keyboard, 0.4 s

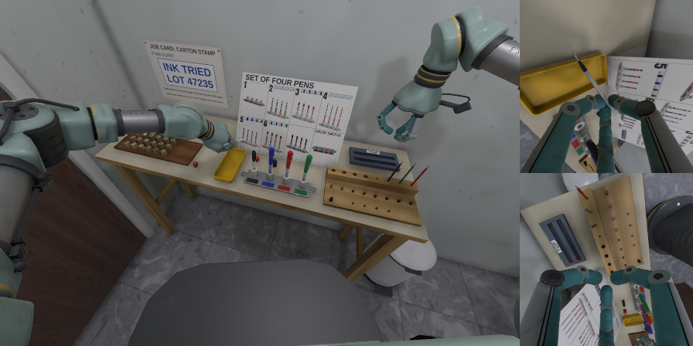R 377 359 459, -1 100 0, -89 0 -45, 14, tips 0 -15 133, 13 7 133, -13 8 133. L -103 482 567, 36 77 53, -20 -49 85, 2, tips 0 11 147, 7 -5 146, -5 -5 146. Base. Camera 594, 0 75 66, 100 0 0

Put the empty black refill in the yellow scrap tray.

R> d42 f65 s4 e9 x1 L> a1 f19 w5 k22 q31 l7 x2
